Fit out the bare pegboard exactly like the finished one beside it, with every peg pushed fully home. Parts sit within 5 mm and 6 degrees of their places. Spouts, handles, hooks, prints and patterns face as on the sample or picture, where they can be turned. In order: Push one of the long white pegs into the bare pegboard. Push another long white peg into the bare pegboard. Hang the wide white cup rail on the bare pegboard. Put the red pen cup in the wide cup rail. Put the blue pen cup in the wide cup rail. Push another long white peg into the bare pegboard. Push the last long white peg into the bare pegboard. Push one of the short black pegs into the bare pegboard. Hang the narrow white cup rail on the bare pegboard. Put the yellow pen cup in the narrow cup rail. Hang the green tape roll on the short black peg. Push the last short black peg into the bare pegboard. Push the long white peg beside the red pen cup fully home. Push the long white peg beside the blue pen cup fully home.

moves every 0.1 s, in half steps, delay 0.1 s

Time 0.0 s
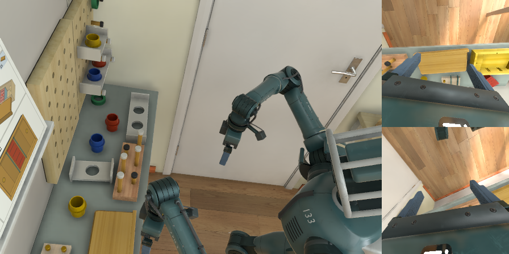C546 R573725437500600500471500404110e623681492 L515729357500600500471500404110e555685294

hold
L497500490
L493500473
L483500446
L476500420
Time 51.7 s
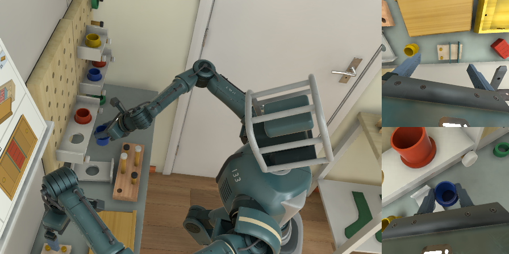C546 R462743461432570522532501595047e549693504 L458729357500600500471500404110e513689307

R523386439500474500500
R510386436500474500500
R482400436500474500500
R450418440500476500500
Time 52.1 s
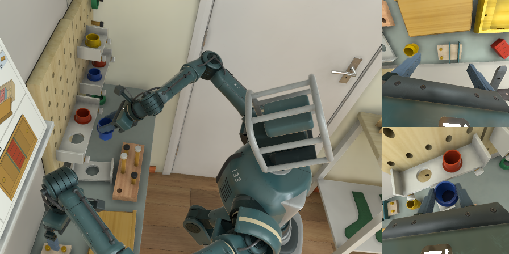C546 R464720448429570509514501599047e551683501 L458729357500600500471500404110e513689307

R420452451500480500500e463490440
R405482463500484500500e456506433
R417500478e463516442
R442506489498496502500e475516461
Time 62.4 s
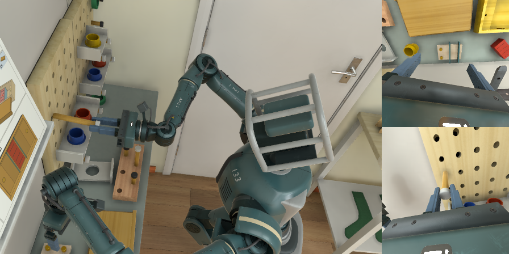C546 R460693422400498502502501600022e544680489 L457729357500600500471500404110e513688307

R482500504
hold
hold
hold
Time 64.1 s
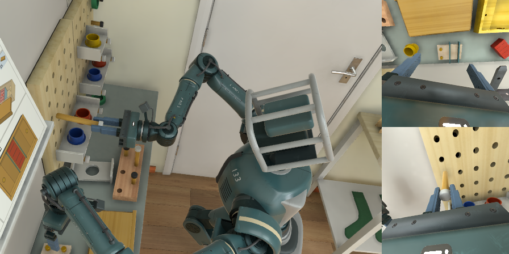C546 R462693422400498502502501600022e545679489 L457729357500600500471500404110e513688307

R480500500
R480502500
R482502502
R484502504
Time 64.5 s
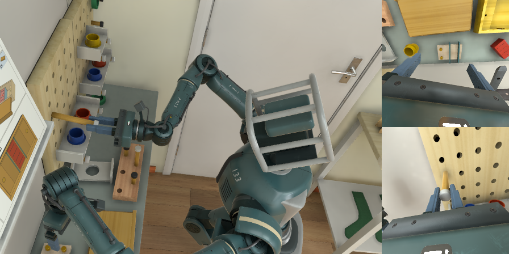C546 R459693422400498501501501600022e544680488 L458729357499600500471500404110e513688307

hold
R487502506
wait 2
R492500503
R496498500
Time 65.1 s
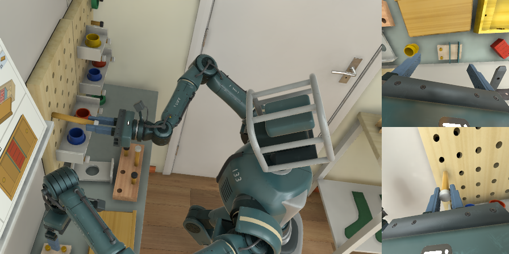C546 R459693422400498501501501600022e544680489 L458729357499600500471500404110e513688307

hold
hold
R496500500
hold
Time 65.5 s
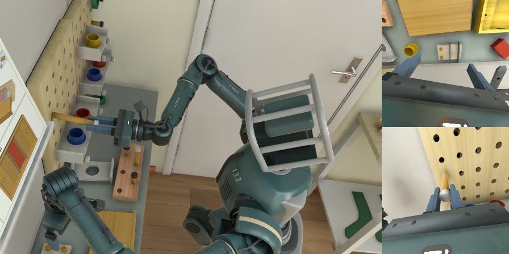C546 R459693422400499502501501600022e544680488 L458729357500600500471500404110e513688307

R496500500500500498512
hold
R496500502500500500500
hold
R506500499
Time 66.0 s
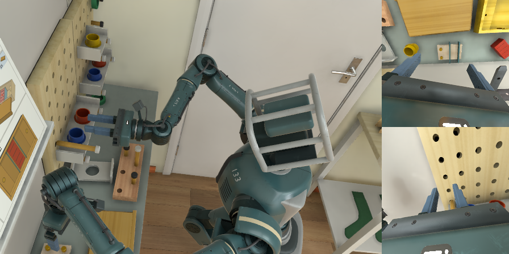C546 R458693422400499502502501600034e544680488 L457729357500600500471500404110e513688307

R524500499
R542502499
R550502500
R548502500
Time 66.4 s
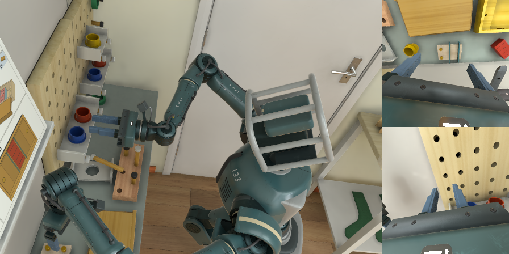C546 R464693422400499501501501600034e546679490 L458729357500600500471500404110e513688307

R530500500
hold
hold
hold
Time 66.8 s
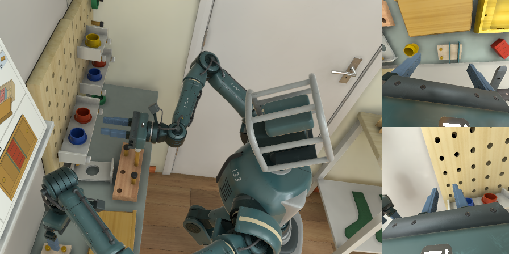C546 R469693422400499501501501600034e546678491 L458729357500600500471500404110e513688307

hold
hold
hold
hold
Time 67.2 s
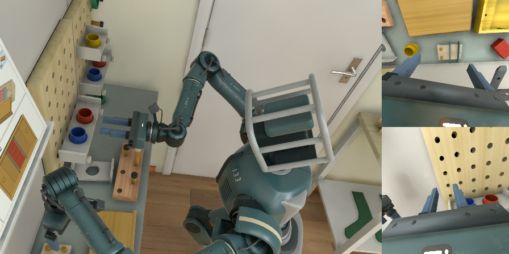C546 R469693422400499502502501600034e546678491 L457729357500600500471500404110e513688307

hold
hold
hold
hold
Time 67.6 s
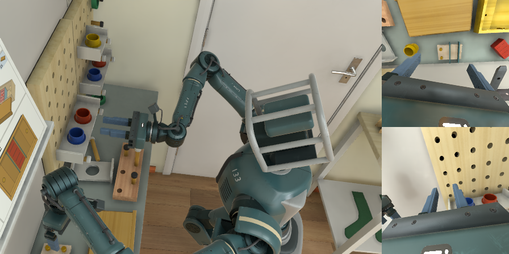C546 R469693422400499502502501600034e546678491 L458729357500600500471500404110e513688307

hold
hold
hold
hold
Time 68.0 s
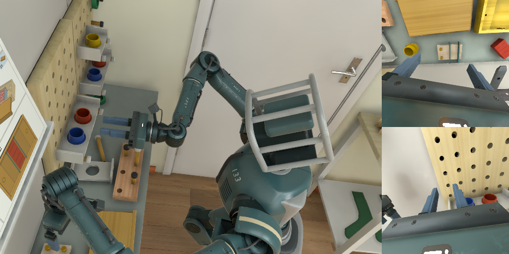C546 R469693422400499502502501600034e546678491 L458729357500600500471500404110e513688307

hold
hold
hold
hold
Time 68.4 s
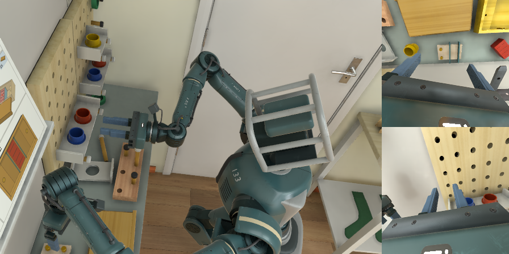C546 R469693422400499502502501600034e546678491 L458729357500600500471500404110e513688307

hold
R499514508498506496500
R496532519495516491500
R492556535488526485500
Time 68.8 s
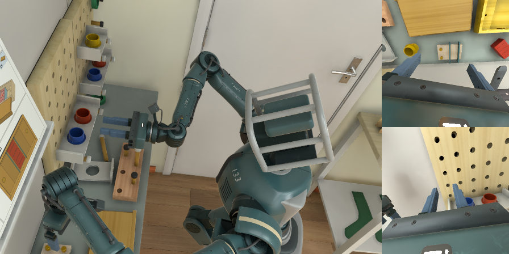C546 R469695423400501504504502600034e545679490 L458729357500600500471500404110e513688307

R492576549485534480500e482526486
R493594561483540476500e480534488
R494602569481542474500
R497608573481544474500
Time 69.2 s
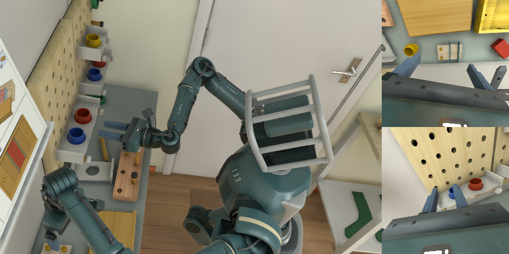C546 R467709432404514525526509596034e542684488 L458729357500600500471500404110e513689307

R499610575481544474500
R499610575483544474500
R495608577483544474500
R491606580481544474500
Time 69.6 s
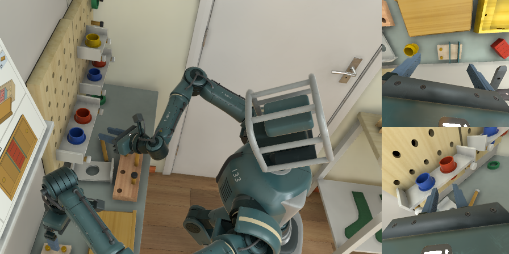C546 R467732447421536549556514581034e539696488 L458729357500600500471500404110e513688307

R487602578481544474500
R485600576481544474500
R483596575481542476500
R482590571481540478500e489542475
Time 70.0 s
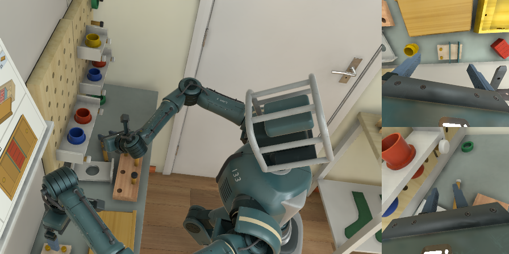C546 R464756466452559565584510554034e537711487 L457729357500600500471500404110e513688307

R482582565483536478500
R486560548488528483500
R490540531493518489500
R494518517
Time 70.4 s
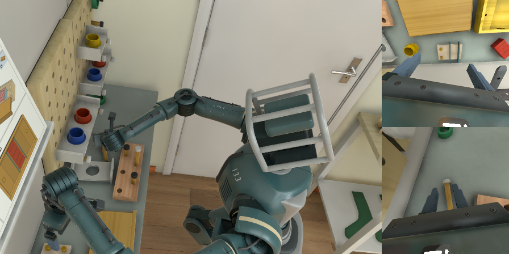C546 R461771478477571567595502531034e535718481 L457729357500600500471500404110e513688307

R497506506498502498500
hold
hold
hold
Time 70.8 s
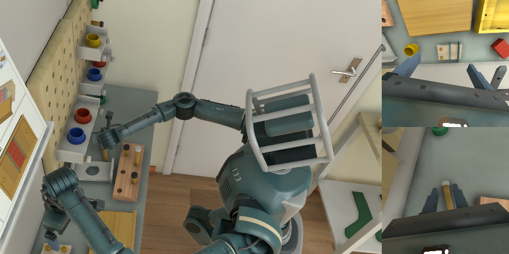C546 R460773479480572566596500529034e535718480 L458729357500600500471500404110e513688307

hold
R500518500500498502500
R498538500500496502500
R498550502
R498544500
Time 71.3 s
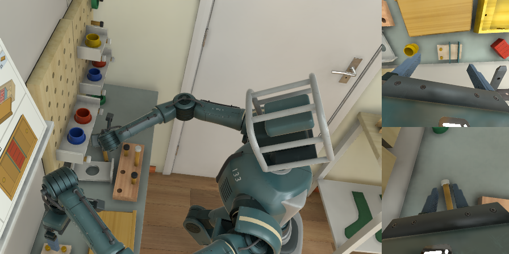C546 R460778479478572566595501531034e535722480 L457729357500600500471500404110e513688307

R500526500
R502510500
R500500500
hold
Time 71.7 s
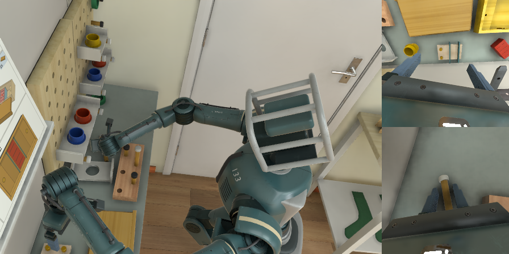C546 R460783479478572566595501531034e536723479 L457729357500600500471500404110e513688307

hold
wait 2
R500500500500498500466
hold
hold
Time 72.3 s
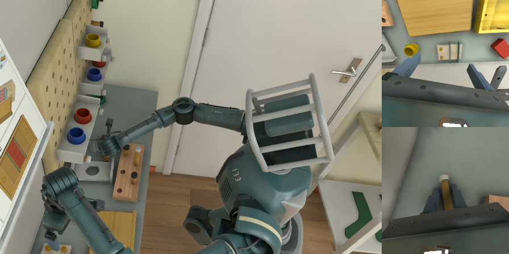C546 R460783479477572565595501532021e536723479 L458729357500600500471500404110e513688307

hold
hold
hold
R500490500
R502472502
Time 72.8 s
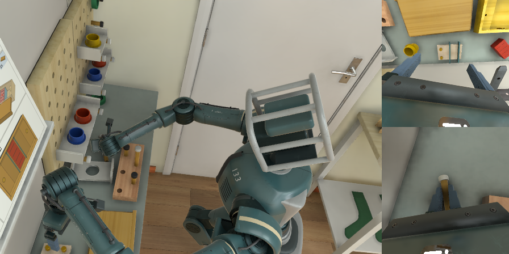C546 R460783479477572566595501532015e536723480 L457729357500600500471500404110e513688307

R510458513500506500500
R524452535500516500500
R542462561500526500500
R557476588500534500500
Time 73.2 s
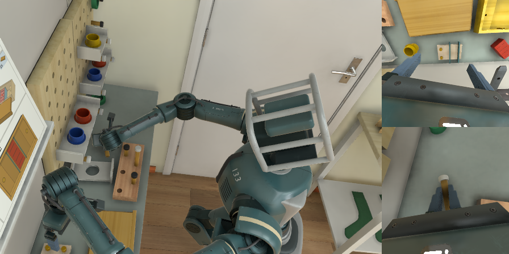C546 R463774484482572567597501525015e537719486 L457729356500600500471500404110e513688307

R571494600500540500500e532492567
R575504604500544500500e536496564
R574514594502544498500e532504550
R568524580500540498500
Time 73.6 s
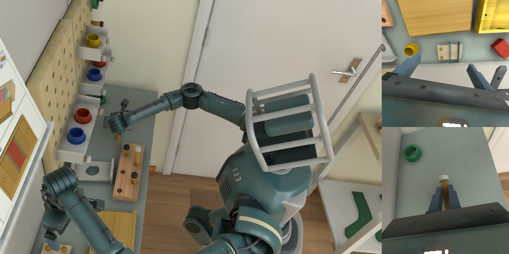C546 R478773505501572569600502496015e544718499 L458729356500600500471500404110e513689307

R551530554500530500500
R530532531500518500500
R511530511500508500500
R504528503
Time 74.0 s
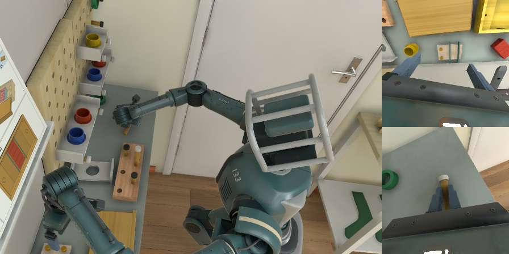C546 R487779515515572568597501478015e547722503 L458729357500600500471500404110e513688307

R500520500
hold
R500502498
hold
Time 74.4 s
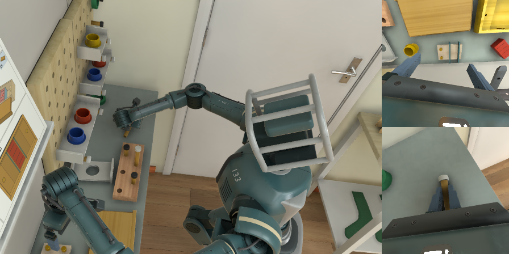C546 R487783515515572568597502477015e547723502 L457729357500600500471500404110e513688307

hold
hold
R500500500500500500521
hold
hold
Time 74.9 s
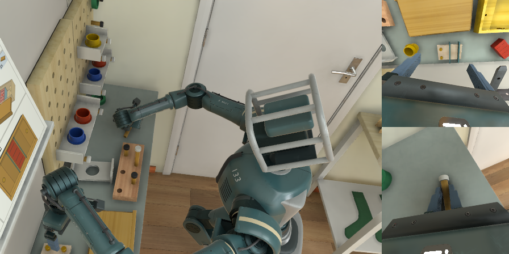C546 R487783515515572568597502477027e547723502 L458729357500600500471500404110e513689307

hold
R500496500
R500480500
R500460500
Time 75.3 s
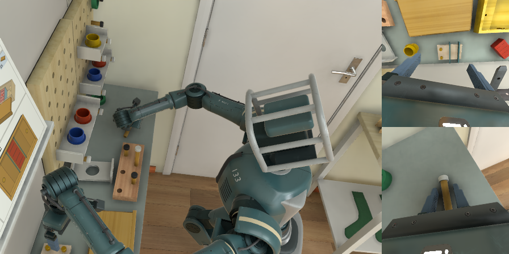C546 R487782515515572568597502477036e547723502 L457729357500600500471500404110e513689307

R500444502498500500500
R500440502492500501500
R502458504478500505500
R505482505467500508500
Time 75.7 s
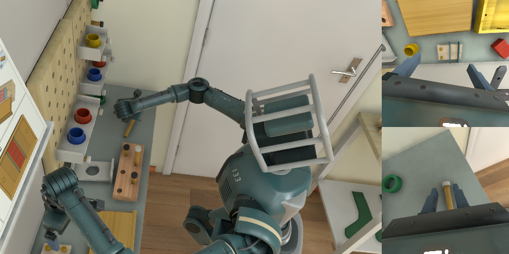C546 R487770515513577562597501477036e550717507 L457729356500600500471500404110e513688307

R505502507455500509500
R503510506449500510500e541500539
R503514506447500512500e539500538
R500514502447500512500
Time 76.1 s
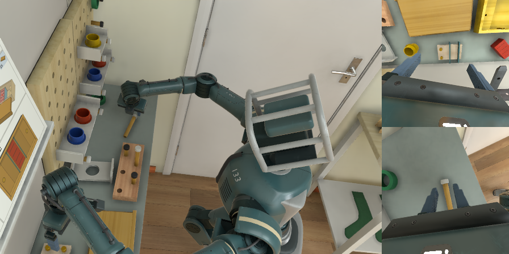C546 R488771516508593537597501477036e556717513 L457729357500600500471500404110e513688307

R498512500445500513500
R496510498445500513500
R496506497447500512500
R495504495447498512500
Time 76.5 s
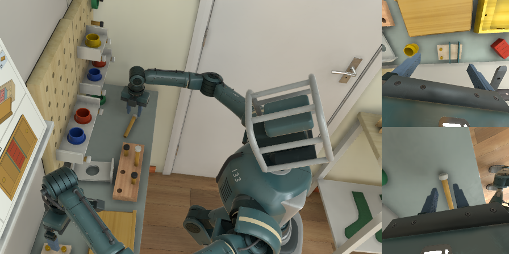C546 R487774516499600499597501477036e563719519 L458729357500600500471500404110e513689307

R497500494449498512500
R497498492453500510500
R497498494465500508500
R498500496476500505500
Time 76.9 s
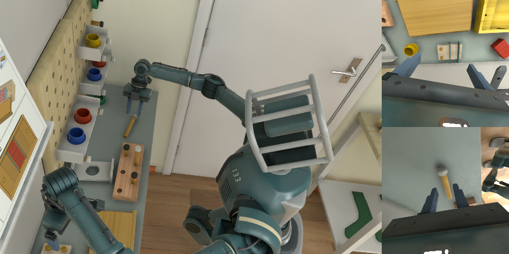C546 R487774515491593464597500477036e565723520 L458729357500600500471500404110e513689307

R500500498488500503500
R500500498
hold
hold
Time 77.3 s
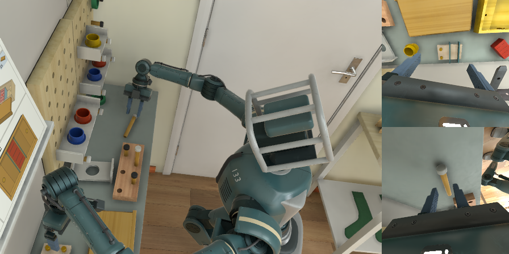C546 R487773515489590457597501477036e565725519 L458729357500600500471500404110e513689307

R502520500500500498500
R502540500500502498500
R500550500
R500544500
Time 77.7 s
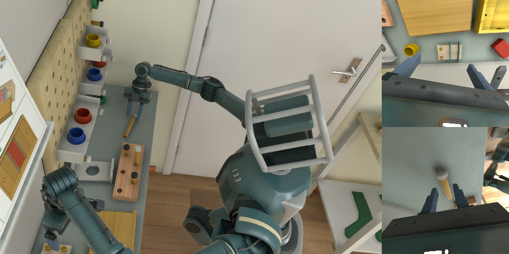C546 R487779515490590457597500476036e565726519 L457729357500600500471500404110e513689307

R500528500
hold
hold
hold
hold
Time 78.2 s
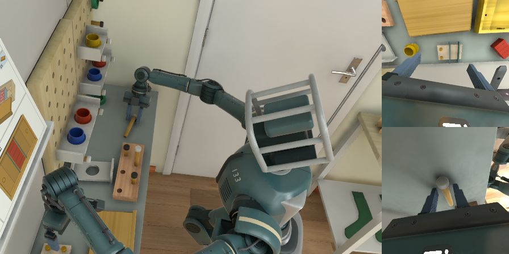C546 R487784515490590457597500476036e565729518 L457729357500600500471500404110e513689307

R500500502500500500464
hold
R500500500
hold
hold
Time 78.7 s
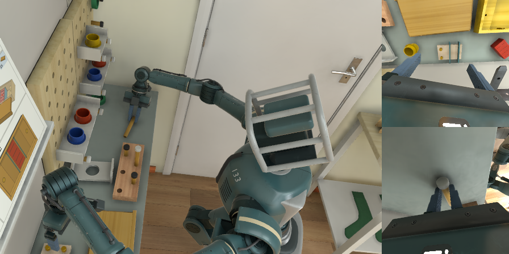C546 R487784515490590457597500476016e565729518 L457729357500600500471500404110e513689307

hold
R500496500
R500478500
R500458498
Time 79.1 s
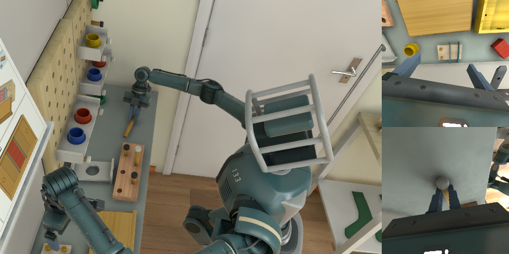C546 R487783515490590457597500476015e565729518 L457729357500600500471500404110e513689307

R498438482498506496500e505474509
R496426464493512495500e505470511
R493420444491518493500
R489418427487524492500
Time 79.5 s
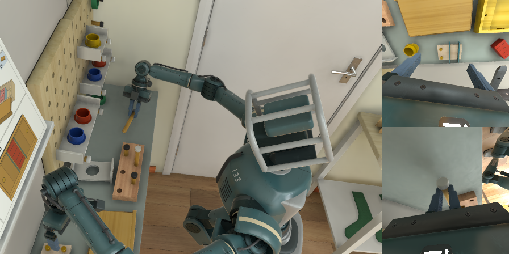C546 R486770510489589455596497471015e566723520 L457729357500600500471500404110e513688307

R485416413484528488500
R482412403480532486500
R480410398480536486500
R478412398478540487500e483478492
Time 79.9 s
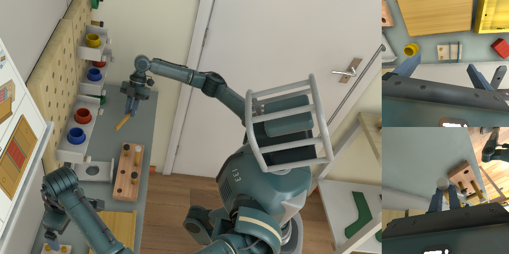C546 R483752491486584448586485452015e564720519 L457729357500600500471500404110e513689307

R476414398478540485500e478476487
R472416399476542483500e472476481
R469416397476544483500e469476478
R467418397476544483500e471476475
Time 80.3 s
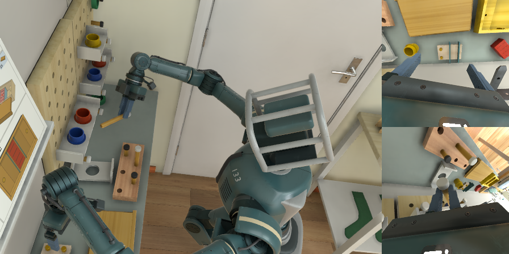C546 R478736473480578441570469435015e560716517 L458729357500600500471500404110e513688307

R467414397476546485500e466468472
R467418397476546483500
R467416397476546483500
R466420399476544483500
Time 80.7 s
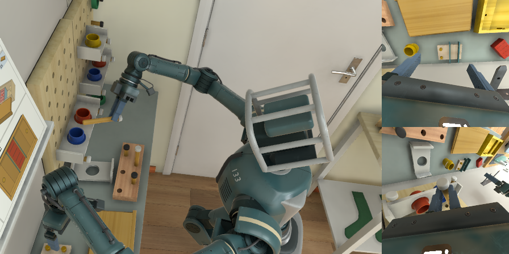C546 R471716448468570436538448423015e551708509 L458729357500600500471500404110e513688307

R466418401476544485500
R466422405478542485500
R472434421480536486500e474450451
R478450438485528490500
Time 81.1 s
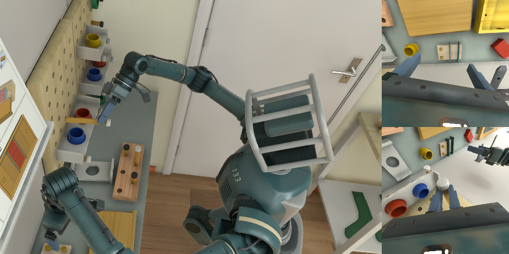C546 R464700428456564437508433426015e543698497 L458729357500600500471500404110e513689307

R486470467491516495500
R492486485496508498500
hold
hold
